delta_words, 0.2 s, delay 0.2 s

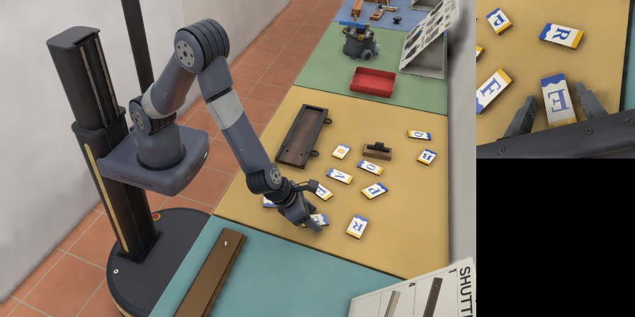R 201 779 623, 66 75 6, 9 0 -100, 60. Base. Camera 795, -1 67 75, 100 1 0

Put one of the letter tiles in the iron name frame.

R right 1 up 1 away 1 close 33
